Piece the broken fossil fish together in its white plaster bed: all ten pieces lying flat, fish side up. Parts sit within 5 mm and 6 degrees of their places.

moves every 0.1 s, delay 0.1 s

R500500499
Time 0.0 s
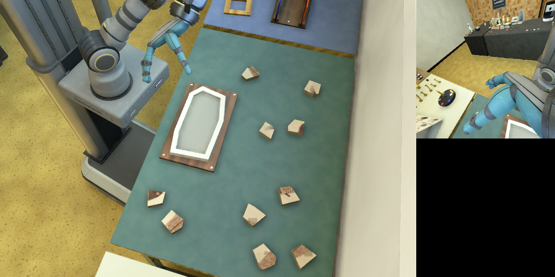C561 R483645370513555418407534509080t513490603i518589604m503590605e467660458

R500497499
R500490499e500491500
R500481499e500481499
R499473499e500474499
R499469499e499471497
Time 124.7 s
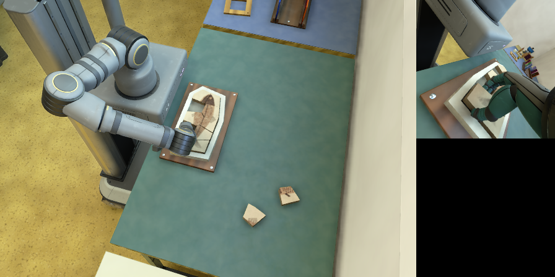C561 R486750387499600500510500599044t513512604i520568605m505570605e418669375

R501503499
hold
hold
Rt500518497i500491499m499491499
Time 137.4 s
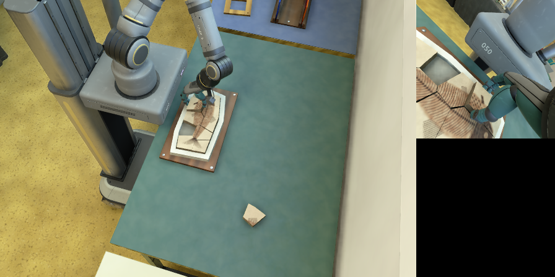C561 R494748423514599496407515534047t513509605i520568605m506569605e481643464

R500505499
hold
hold
hold
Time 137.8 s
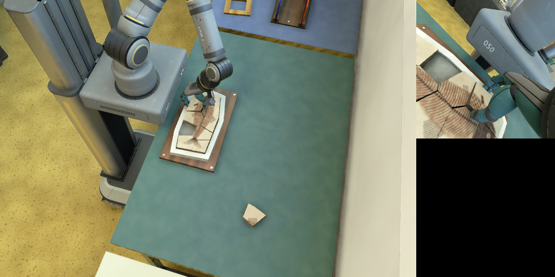C561 R494749423514599496407515534047t513509605i520568605m506569605e482644464

hold
Rt501510499i500495499m499494499
Rt500501500i500499500m500499500
Rt500499500i500501500m500501500
Rt500499500i500502500m500502500
Rt500499500i500503500m500503500
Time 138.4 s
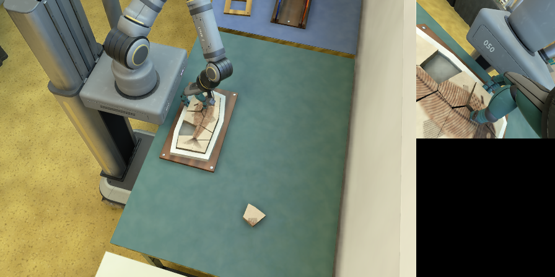C561 R494749423514599496407515534050t513507605i520569605m505570605e482644464

Rt500498500i500503500m500503500
Rt500496500i500506500m500506500
Rt500497500i500504500m500504500
Ri500504500m500504500
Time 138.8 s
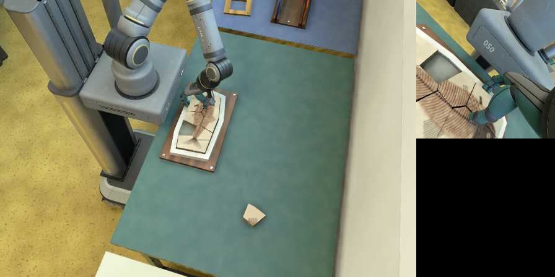C561 R494749423514599496407515534057t513504605i520574605m505574605e482644464

hold
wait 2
R500493499t500497500i500505500m500505500
R501486498500499500500i500506500m500506500
R503479492500497501500i500503500m500503500
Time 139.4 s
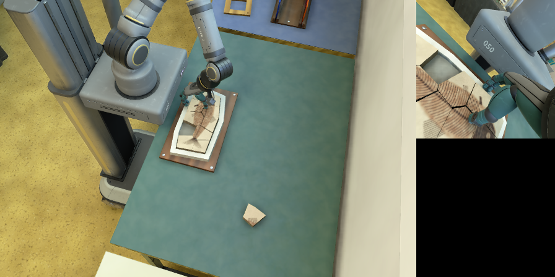C561 R494748423514599496407515534064t513502605i520578606m506579605e481642464

R507478484500494501500i500499500m500499500
R514484469500489501500t500499500
R521492456500485502500
R528497442500481503500
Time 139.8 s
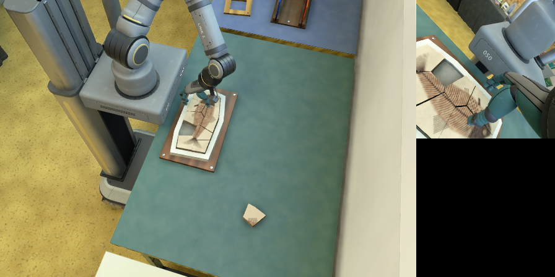C561 R497742417513599497405514526066t512500605i520579606m506579605e483642462

R532499433500477503500
R534500427500475503500e542527471
R534500425500474503500e538528467
R535500425500474503500
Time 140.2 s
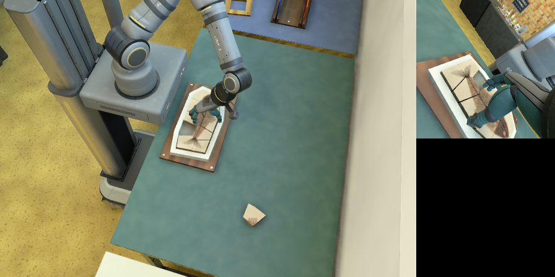C561 R507742396510599500401510502066t512500605i520579606m506579605e496650452

R535500425499474503500
R535500425499474502500
R535500424498474502500
R536500425498474502500
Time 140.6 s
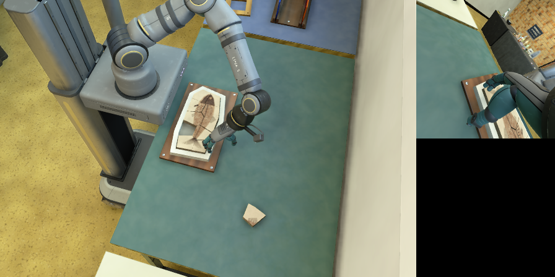C561 R518742371506600503404506473066t512500605i520579606m505579605e505659438

R536501425498474502500
R536505425498474502500
R535510427498474502500
R531515434498476501500
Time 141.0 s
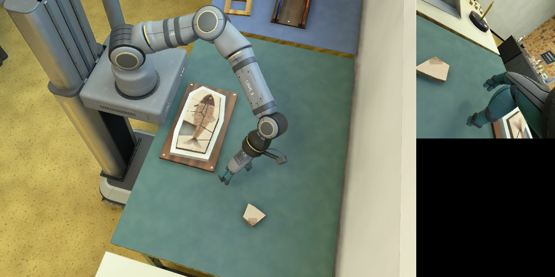C561 R529742347502600502416503447066t512500605i520579606m505579605e509669421

R527517443498479501500
R521516458498485500500
R515512471498489499500
R509509484
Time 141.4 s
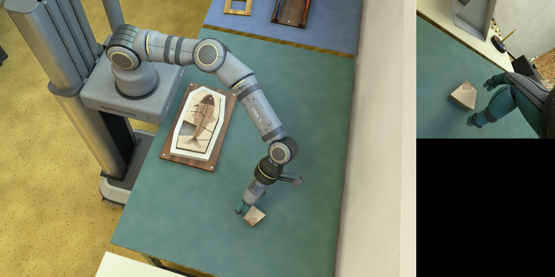C561 R537747329499600501429500429066t512500605i520579606m505579605e507680407

R505507492
hold
hold
R500501500500500500500
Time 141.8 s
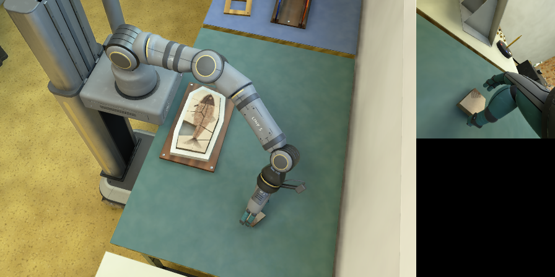C561 R539750326500600500432500427066t512500605i520579606m505579605e507682406

hold
hold
hold
R499507500t500504500i500496500m500495500
R498515500
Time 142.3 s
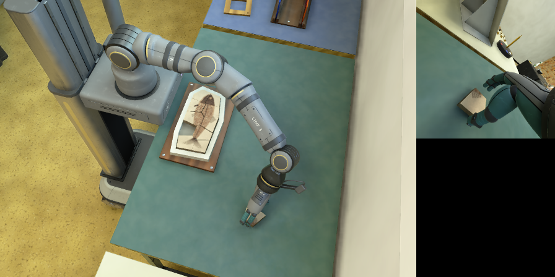C561 R539750326500600500432500427066t512500605i520579606m505579605e507682406

R498517500t500504500i500496500m500495500
R499512500t500504500i500496500m500495500
R499506500t500504500i500496500m500495500
Rt500504500i500496500m500495500
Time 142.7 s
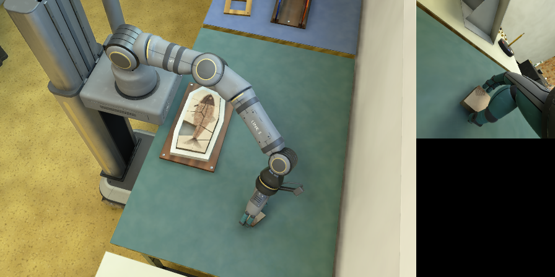C561 R538755326500600500432500427055t513505605i520573606m505572605e507684405

Rt500504500i500496500m500495500
R500500500t500504500i500496500m500495500
Rt500504500i500495500m500495500
Rt500499500i500495500m500501500
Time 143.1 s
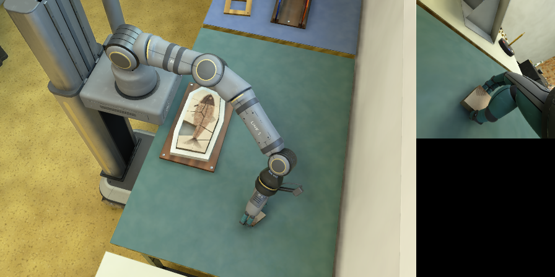C561 R538755326500600500432500427047t513508605i520568606m505567605e507684405

Rt500503500i500499500m500498500
Rt501512499i500497499m500495498
Rt501520498i499493499m500491498
Rt501521497i499491499m500491498
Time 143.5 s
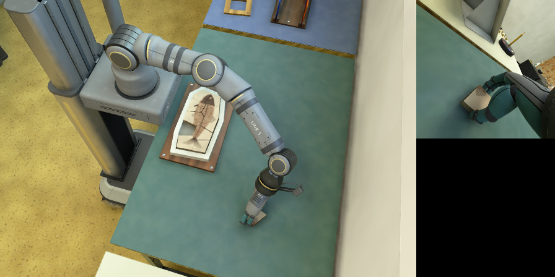C561 R538755326500600500432500427044t513509605i520567605m506566605e507684405

Rt501521497i499490499m500489498
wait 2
R500492500
R500484500500499500500
R500474504500496500500
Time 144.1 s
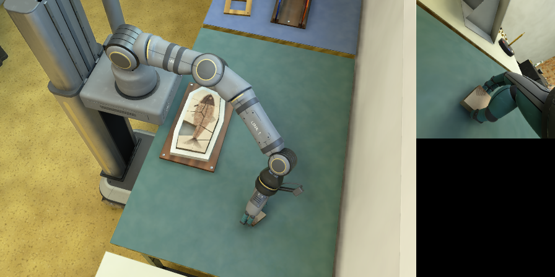C561 R538753326500600500432500427044t513509605i520567605m506566605e507683406

R499470509499491501500
R498469519499482501500
R497472527498474501500
R496481536498467501500
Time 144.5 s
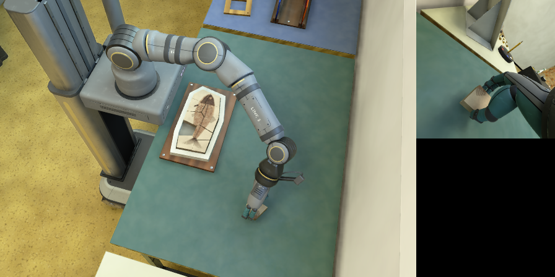C561 R538744331500600499445499416044t513509605i520567605m506566605e508671416

R495490542498461502500
R494497546498458502500
R494500548497457502500
R494501548497457501500
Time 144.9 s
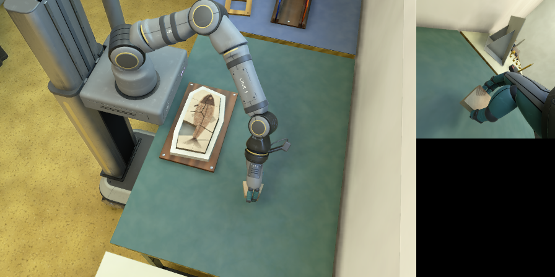C561 R537741345499600496488496401044t513509605i520567605m506566605e504656432

R494501547497456500500
R494500546498456499500
R494500546498456499500
R494500546498457499500
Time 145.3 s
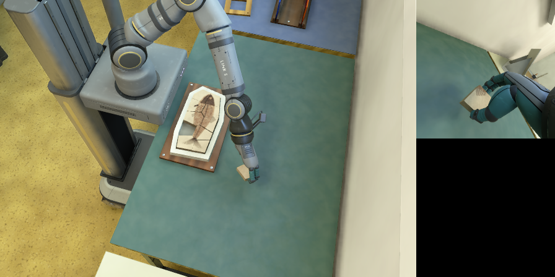C561 R535741360502600492537492407044t513509605i520567605m506566605e494643436

R495500547498456498500
R495499546498456498500
R495499545498457497500
R496499540499461497500
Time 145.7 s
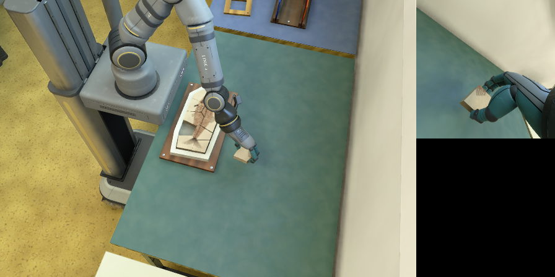C561 R534742375508599492576489436044t513509605i520567605m506566605e484634432

R496499535500467497500
R497500526500475498500
R498500517501483499500
R499500509501490500500
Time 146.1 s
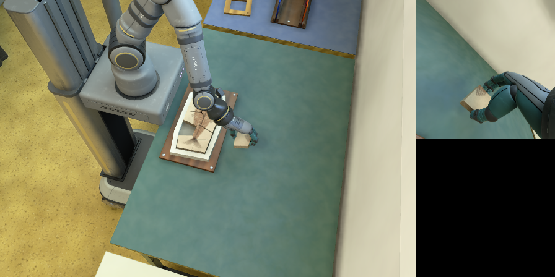C561 R533741385513599494592486464044t513509605i520567605m506566605e480631428

hold
hold
hold
hold
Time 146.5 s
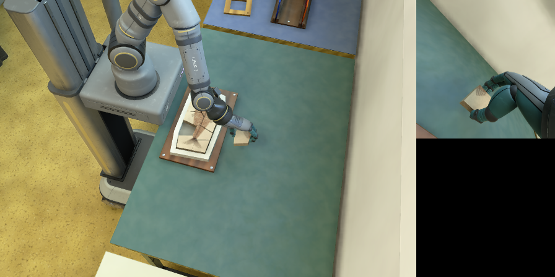C561 R533741386513599496594486468044t513509605i520567605m506566605e479631427

hold
hold
R501500499
R501500498
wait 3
R500499500499500500500 B499500500
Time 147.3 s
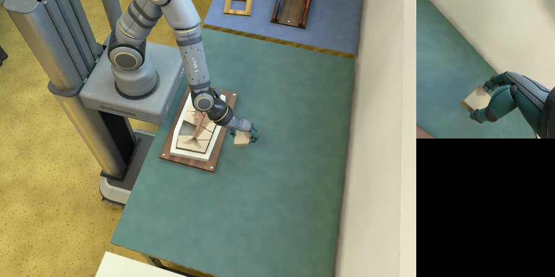C561 R533742386513599496594486468044t513509605i520567605m506566605e480631427

B492500500
B480500500
R498499500500500499500 B465500500
B453500500
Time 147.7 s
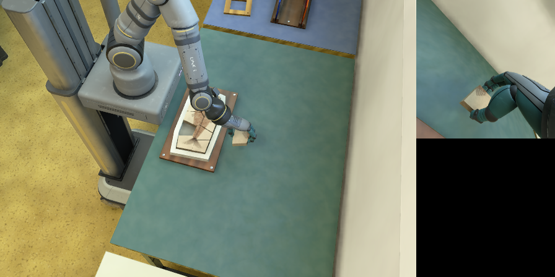C561 R528742387513599495594486468044t513509605i520567605m506566605e472631429

B445500500
B440500500
B439500500
B443499500
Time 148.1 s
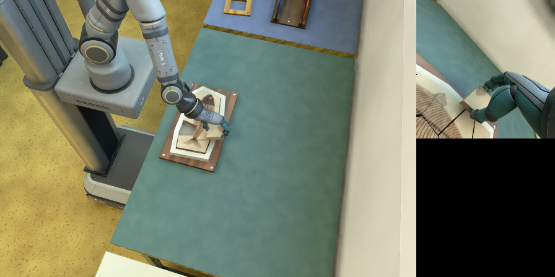C561 R505742394514599495594486468044t513509605i520567605m506566605e449631436

B451499500
B461500500
B474500500
B488500500
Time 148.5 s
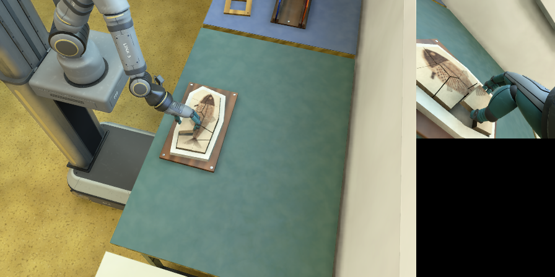C561 R486741400514599495594485468044t513509605i520567605m506566605e432632441

hold
hold
hold
hold
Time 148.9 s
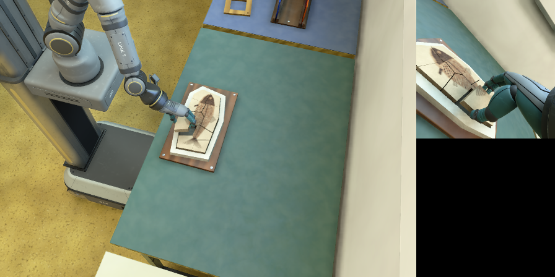C561 R485742400514599495594486468044t513509605i520567605m506566605e431631441

hold
hold
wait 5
R501504500
R501507500500501500500
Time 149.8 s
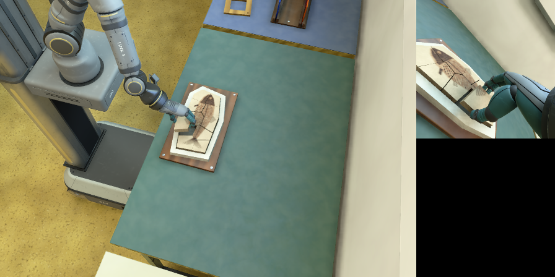C561 R484742400514599495594486468044t513509605i520567605m506566605e432632441

R501507500
hold
hold
hold
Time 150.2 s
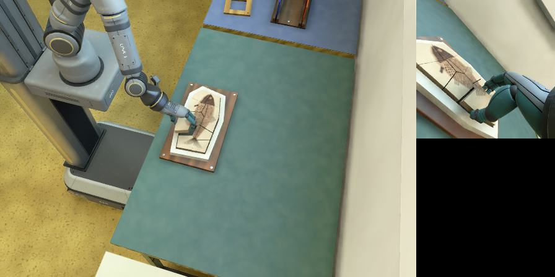C561 R485744400514599495593486467044t513509605i520567605m506566605e434633441

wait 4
R500500499
R500502499
R501505500499499501500
R502506500
R504505499
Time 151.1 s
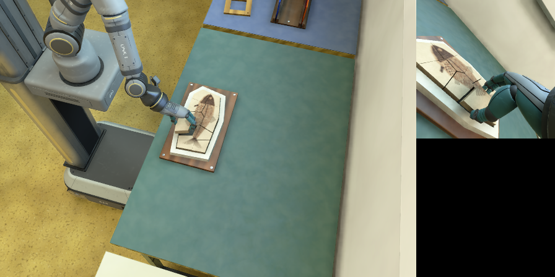C561 R485745400513599495594486468044t513509605i520567605m506566605e435634441

R505504498500500500500
R506504498
R506504498
R504505498
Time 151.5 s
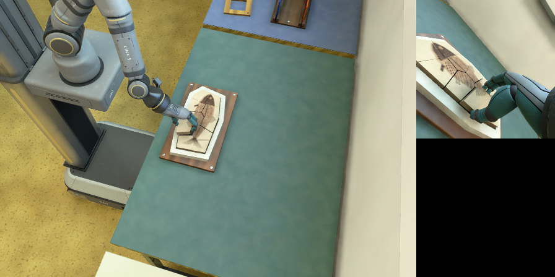C561 R486746400513599494594486468044t513509605i520567605m506566605e437635441

R502505499
R501506499
R500506500
R500505500
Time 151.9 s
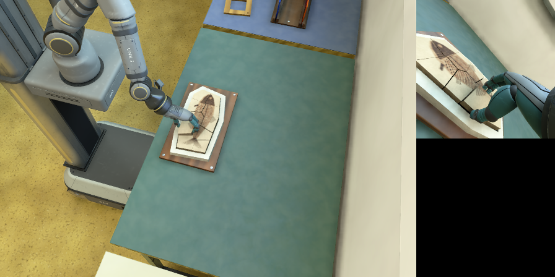C561 R487748399513599494594486468044t513509605i520567605m506566605e439637441

hold
hold
hold
R500501499t501512499i500495500m499494499
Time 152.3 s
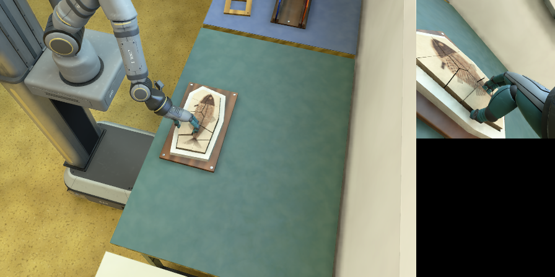C561 R487749400513599494594486468044t513509605i520567605m506566605e440637441

Rt500501500i500499500m500499500
Rt500499500i500501500m500501500
Rt500499500i500502500m500502500
Rt500499500i500502500m500503500
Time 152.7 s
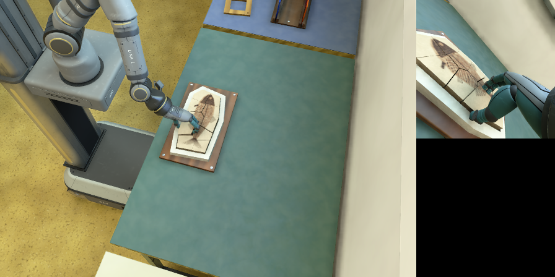C561 R487749399513599494594486468047t513507605i520568606m506567605e440638441

Rt500498500i500503500m500503500
Rt500495500i500505500m500508500
Rt500494500m500508500
Rm500504500
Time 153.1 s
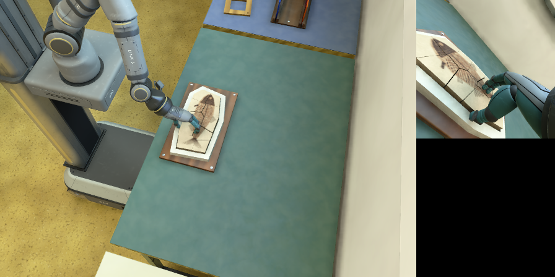C561 R487749399513599494594486468055t513505605i520573606m506574605e440638441

hold
Rt500496499
hold
hold
hold
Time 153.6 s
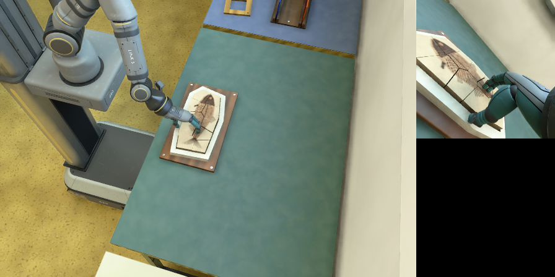C561 R487749399513599494594486468059t513503604i520574606m506575605e440638441

R500492500t500491500i500506500m500505500
R500483500t500487499i500509500m500508500
R501467500501500503500t500492500i500508500
R501456500502500506500t500500501
R501454499503500507500t500504501
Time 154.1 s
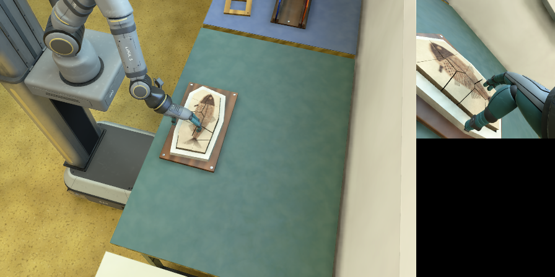C561 R487743400511599495594488468078t513491604i520583606m506582605e431631440

R501458498502500506500
R501463497501500506500
R501467497501500505500e472490501
R501471497501500505500
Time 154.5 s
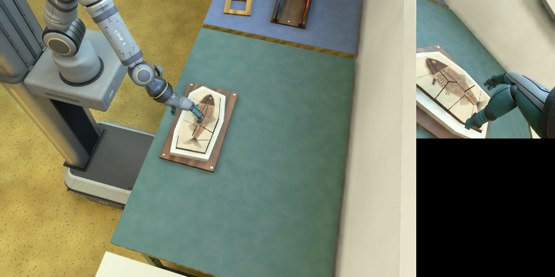C561 R487730400504600498595496468074t513496605i520583606m506583605e417625439

R501477498501500504500
R500485499
R500492499500500502500
hold
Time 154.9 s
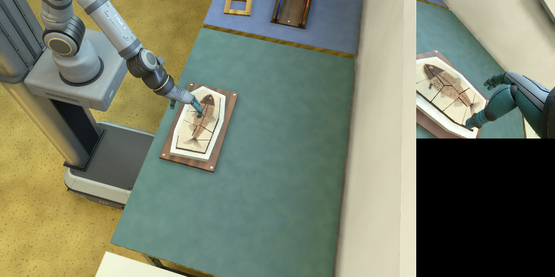C561 R487722399500600499595499468074t513496605i520583606m506583605e414624440

hold
hold
hold
hold
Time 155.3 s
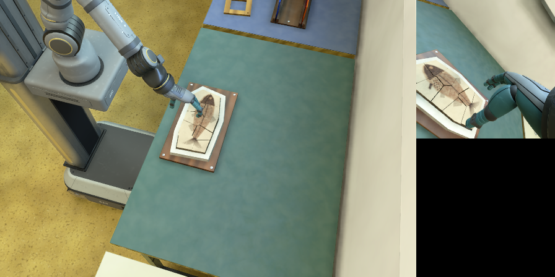C561 R487722399500600499595500468074t513496605i520583606m506583605e414624440

hold
hold
hold
hold
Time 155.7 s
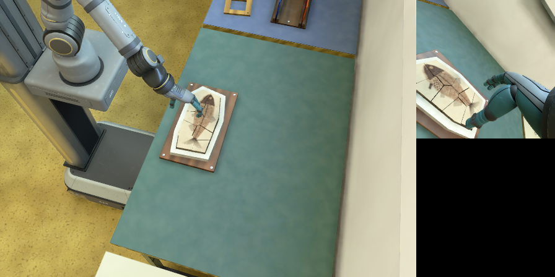C561 R487722399500600499595500468074t513496605i520583606m506583605e414624440

hold
hold
hold
hold
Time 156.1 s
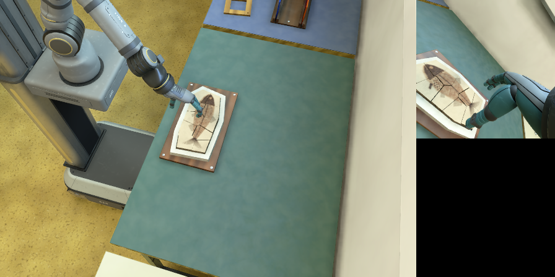C561 R487722399500600499595500468074t513496605i520583606m506583605e414624440

done
